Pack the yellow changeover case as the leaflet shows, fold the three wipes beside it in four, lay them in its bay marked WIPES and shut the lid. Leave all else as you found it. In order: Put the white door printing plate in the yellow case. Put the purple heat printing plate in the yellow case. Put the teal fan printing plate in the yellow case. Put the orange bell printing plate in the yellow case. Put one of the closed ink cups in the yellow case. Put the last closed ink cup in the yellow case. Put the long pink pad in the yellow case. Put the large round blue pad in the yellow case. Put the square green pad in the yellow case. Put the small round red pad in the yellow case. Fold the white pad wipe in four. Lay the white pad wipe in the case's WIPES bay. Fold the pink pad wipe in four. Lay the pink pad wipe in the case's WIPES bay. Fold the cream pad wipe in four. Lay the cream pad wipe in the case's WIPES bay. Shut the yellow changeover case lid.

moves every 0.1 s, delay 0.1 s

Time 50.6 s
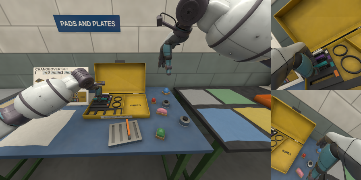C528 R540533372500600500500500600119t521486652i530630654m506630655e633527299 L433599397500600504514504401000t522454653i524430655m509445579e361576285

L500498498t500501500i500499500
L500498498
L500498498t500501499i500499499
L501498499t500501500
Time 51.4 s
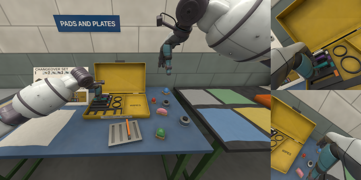C528 R540533372500600500500500600119t521486652i530630654m506630655e633527299 L433597396500600504514504401002t522458653i524426655m509445579e361576285

hold
hold
L500494499
L500487499
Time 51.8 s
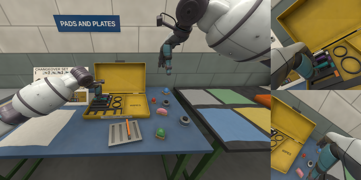C528 R540533372500600500500500600119t521486652i530630654m506630655e633527299 L433596396500600504514504401003t522458653i524426655m509445579e361575286

L501479498500501500500m500500502
L504477495500503500500t500501500i500499500m500501506
L510480488500507501500m500501505
L516488482499511501500m500501509
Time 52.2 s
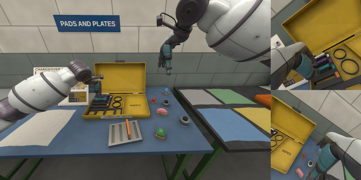C528 R540533372500600500500500600119t521486652i530630654m506630655e633527299 L435587393500600504509504400003t522459653i524425655m509446583e360572287

L521495477499515500500m500500506e495497495
L524498475499517500500t500501500m500499505e493497493
L524500474499517500500m500500503
L524500474499517500500m500500504
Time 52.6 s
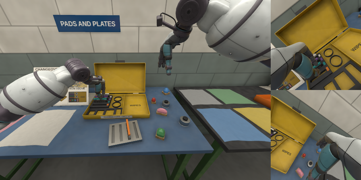C528 R540533372500600500500500600119t521486652i530630654m506630655e633527299 L444585383500600503486503401004t521460653i524425655m509445590e358571284

L525500474499517500500
L525500474499518500500
L525500474499518500500
L525500474499518499500
